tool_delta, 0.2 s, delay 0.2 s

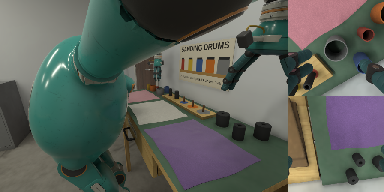R 252 93 296, -2 100 10, -30 -10 95, 126, tips 0 -75 146, 12 74 147, -12 74 147. L 106 168 1044, 1 100 0, 34 0 94, 69, tips 0 44 145, 12 -43 146, -12 -42 147. Base. Camera 1160, -1 28 96, 100 5 0

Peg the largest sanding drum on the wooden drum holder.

R480518528491501500500 L500500500500500500501t500500500i500499500m500499499
